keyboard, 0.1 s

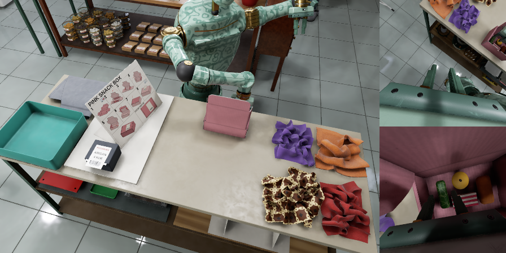R 244 1062 890, -9 94 -34, -96 1 28, 41. L 569 803 1260, 8 88 -47, -99 0 -16, 30. Base. Camera 1927, 0 78 62, 100 0 0

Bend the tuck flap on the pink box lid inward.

R> a3 r16 w6 q3 j1
